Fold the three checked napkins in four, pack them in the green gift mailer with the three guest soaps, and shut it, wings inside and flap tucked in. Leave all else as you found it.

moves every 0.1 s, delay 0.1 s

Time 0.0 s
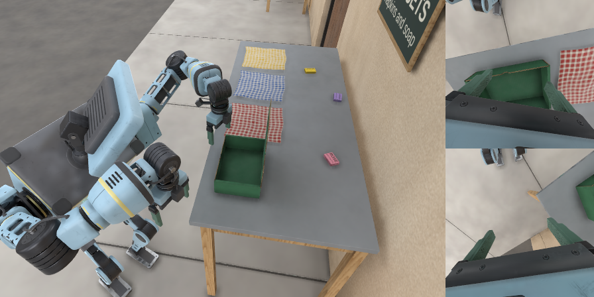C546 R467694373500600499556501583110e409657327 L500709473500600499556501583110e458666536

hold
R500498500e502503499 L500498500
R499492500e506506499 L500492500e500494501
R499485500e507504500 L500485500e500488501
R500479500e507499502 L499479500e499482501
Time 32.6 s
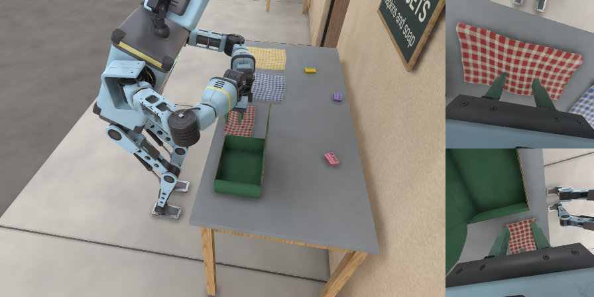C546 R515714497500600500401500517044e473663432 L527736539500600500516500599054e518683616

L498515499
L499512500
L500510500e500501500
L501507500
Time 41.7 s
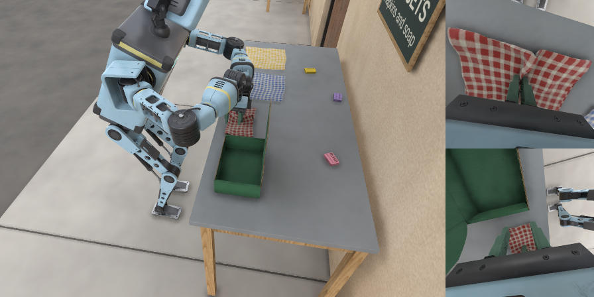C546 R515714497500600500401500517044e473663432 L526744539500600500517500599004e517687616

L499480498
L500477498
L500476498
L500477498
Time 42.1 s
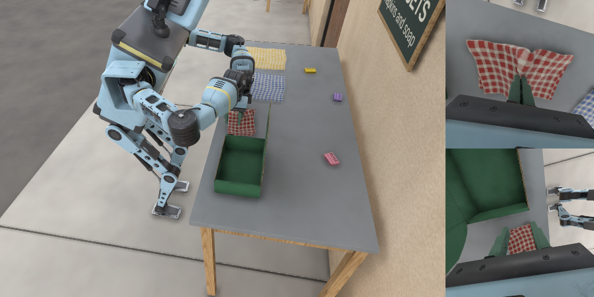C546 R515714497500600500401500517044e473663432 L526734538500600500517500599003e518683615

L499476498
L500476497
L500477497e502485496
L500477498e502484497
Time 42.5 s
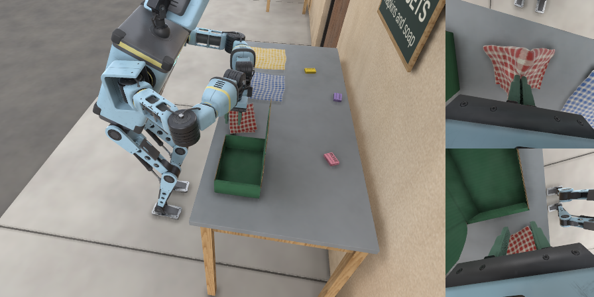C546 R515714497500600500401500517044e473663432 L526724537500600500517500599003e519678614

L499476498
L500476498
L500479498
L500483499
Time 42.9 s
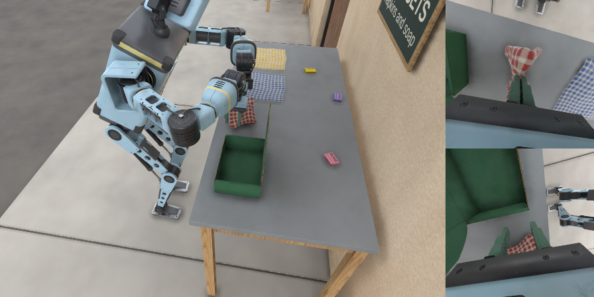C546 R515714497500600500401500517044e473664432 L526714536500600500517500599003e520672613

L500487499
L500493499
L500497499
hold
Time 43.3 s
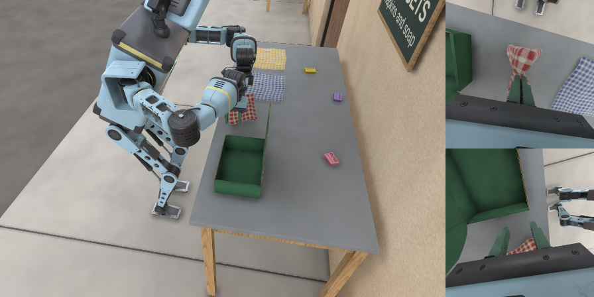C546 R515714497500600500401500517044e473664432 L526709536500600500517500599003e520669612

L500500500
hold
hold
hold
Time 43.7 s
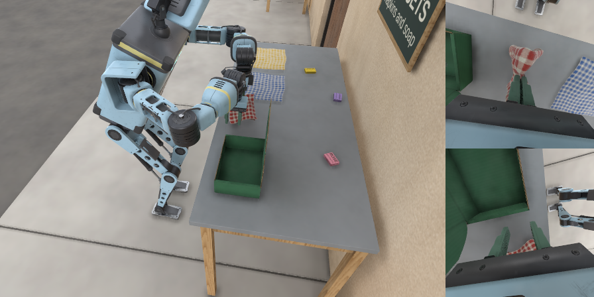C546 R515714497500600500401500517044e473664432 L526709536500600500517500599003e520669612

hold
hold
hold
hold
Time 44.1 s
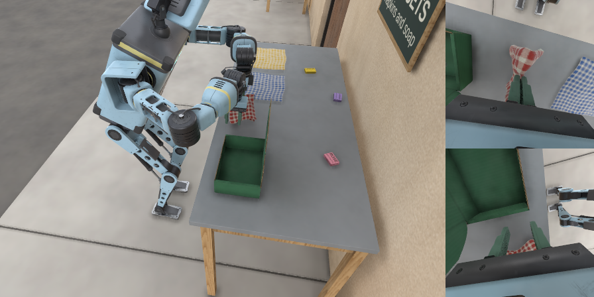C546 R515714497500600500401500517044e473664432 L526709536500600500517500599003e520669612

hold
hold
hold
L500500500499500500500
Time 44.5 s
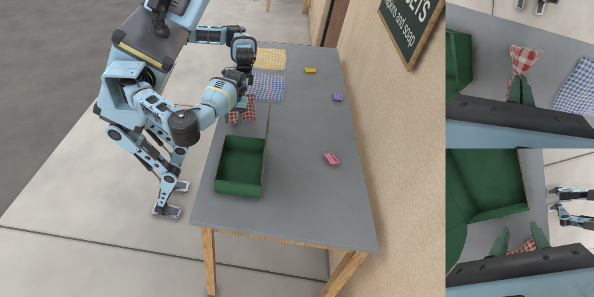C546 R515714497500600500401500517044e473664432 L526709536500600500517500599003e520669612

L500500499497500501500
L500500499494500501500
L500501498492500501500
L500501498490500502500
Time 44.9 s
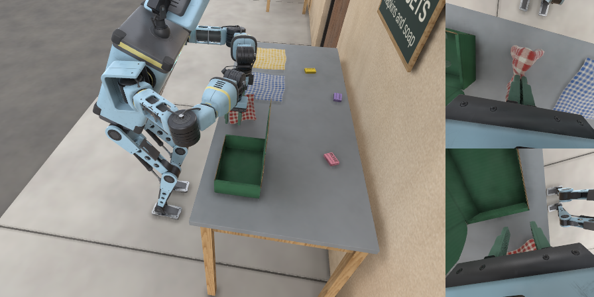C546 R515714496500600500401500517044e473664432 L526709535499600493517507598003e520670614

L500501498489500502500
L499502498488499502500
L499502498488499502500
L500502498488500502500
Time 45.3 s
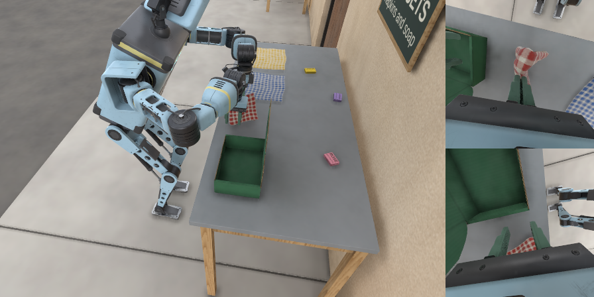C546 R515714497500600500401500517044e473664432 L525709534496597477516524596003e520675621

L500503498488500502500
L500504499489500502500e496512518
L500505500490500502500
L500507504490500502500
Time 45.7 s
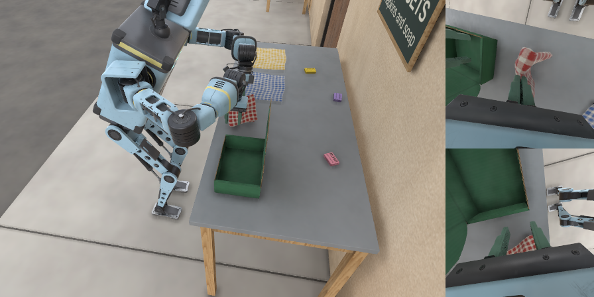C546 R515714497500600500401500517044e473663432 L526711533493591460515540590003e518681628

L501510509491500501500
L502512513492500501500
L503513514492500501500
L503513514494500501500
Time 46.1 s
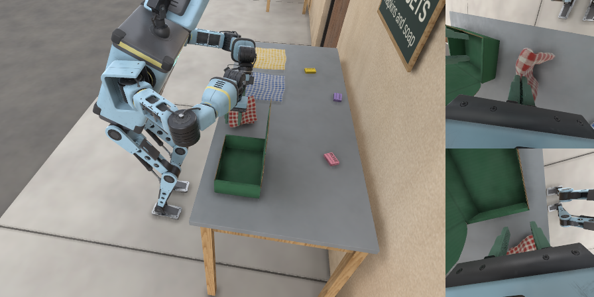C546 R515714497500600500401500517044e473663432 L526715538492585448514553584003e515688638

L502513514496500501500
L502513514497500501500
L502513514497500501500
L502513515497500500500
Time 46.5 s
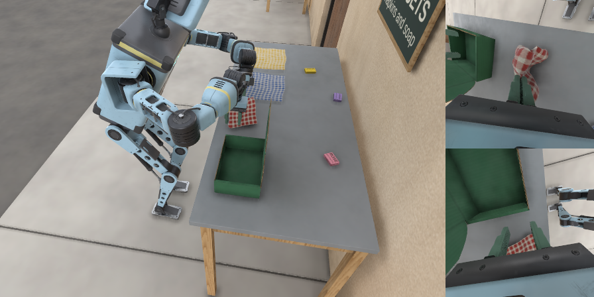C546 R515714497500600500401500517044e473663432 L527721544490581443513558580003e510694647

L502514516498500500500
L503513517498500500500
L503513516498500501500
L503513516498500501500
